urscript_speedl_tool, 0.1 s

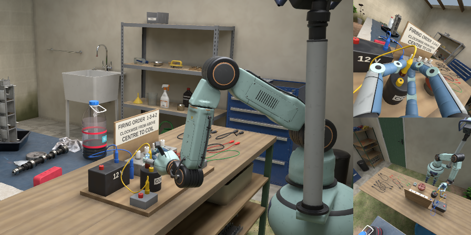R -71 483 1369, -50 3 86, 86 0 50, 6, tips 0 -22 145, 5 1 147, -5 1 147. Base. Camera 1491, 1 24 97, 100 -3 0

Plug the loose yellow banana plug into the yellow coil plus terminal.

speedl(in_tool([-0.050, 0.030, 0.013, 0.00, 0.12, -0.02]), a=5)
rq_move(218)
set_thumb([0.000, 0.000, 0.000])
set_index([0.000, 0.000, 0.000])
set_middle([0.000, 0.000, 0.000])
set_base([0.000, 0.000, 0.00])
